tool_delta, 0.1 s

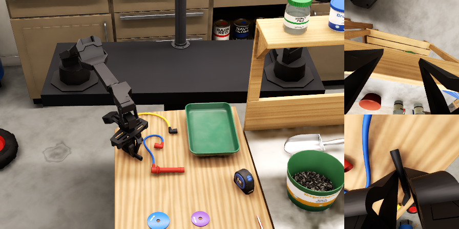R -149 1179 1192, 4 100 -7, -63 -2 -78, 12. L 735 1034 1438, -2 100 -1, 100 2 5, 66. Camera 2052, -1 64 77, 100 1 0

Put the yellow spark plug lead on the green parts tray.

R496494492497498489495 L500500500
